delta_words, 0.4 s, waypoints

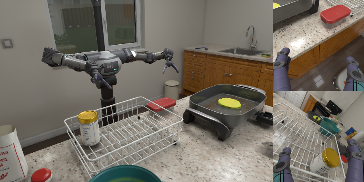R -171 284 831, 47 27 -84, -59 -61 -52, 83, tips 0 -50 96, 8 50 97, -8 49 97. L 225 359 1258, -1 62 -79, -100 6 6, 83, tips 0 50 96, 8 -49 97, -8 -49 97. Camera 525, -1 37 93, 100 4 0

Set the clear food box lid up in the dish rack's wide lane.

R right 64 up 30 away 63 tipnear 19 ccw 7 tipleft 13t500500500i500500500m500500500 L right 1 down 7 near 91 tipaway 3 cw 9 tipright 23
